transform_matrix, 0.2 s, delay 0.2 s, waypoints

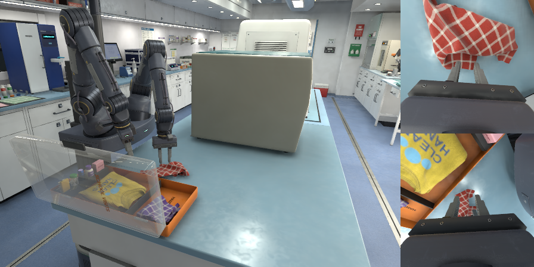R 284 -230 134, 0 21 -98, -77 63 13, 37. L 369 -76 38, 0 -4 -100, -76 -65 2, 32. Base. Camera 932 -1031 579, -35 87 -34, 93 38 2
right matrix: -0.643 -0.766 0.002 0.284 -0.749 0.630 0.207 -0.230 -0.160 0.132 -0.978 0.134; gripper: 0.037
left matrix: 0.652 -0.758 0.005 0.369 -0.757 -0.652 -0.036 -0.076 0.030 0.020 -0.999 0.038; gripper: 0.032
base: 0.000 0.000 0.000

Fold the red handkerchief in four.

right matrix: -0.639 -0.769 0.001 0.284 -0.752 0.625 0.208 -0.229 -0.160 0.132 -0.978 0.134
left matrix: 0.652 -0.758 0.004 0.350 -0.757 -0.652 -0.036 -0.077 0.029 0.021 -0.999 0.024
